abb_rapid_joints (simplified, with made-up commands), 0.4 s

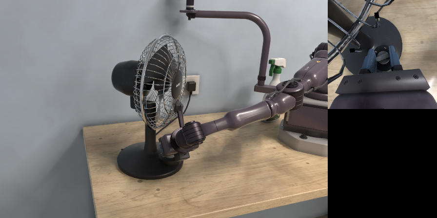R joints 11 104 -89 33 45 79 96, 413 -381 61, -51 -59 -63, -76 65 0, 31. Camera 1136 -37 496, -83 -42 -36, -46 89 2
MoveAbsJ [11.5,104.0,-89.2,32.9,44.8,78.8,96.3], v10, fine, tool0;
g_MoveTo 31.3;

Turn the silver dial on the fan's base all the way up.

MoveAbsJ [11.8,104.1,-89.2,32.6,44.8,79.2,97.3], v10, fine, tool0;
g_MoveTo 0.0;
